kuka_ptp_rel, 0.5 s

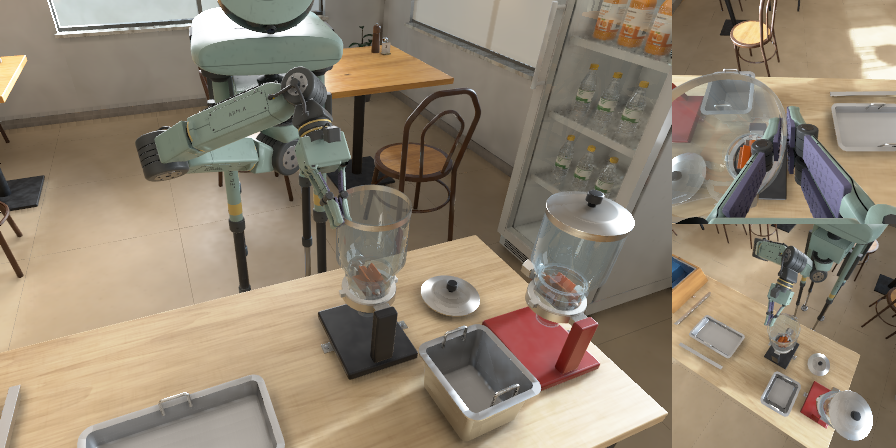R joints 58 105 -52 116 83 -89 -127, 742 40 1101, 72 11 -68, 15 -99 0, 5. Torso joints 568. Camera 1397 -135 1554, -80 20 -57, 24 97 1

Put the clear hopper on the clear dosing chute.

PTP_REL {A1 0.01, A2 0.06, A3 -0.07, A4 0.08, A5 -0.15, A6 0.00, A7 -0.02}
GRIP(26.0)
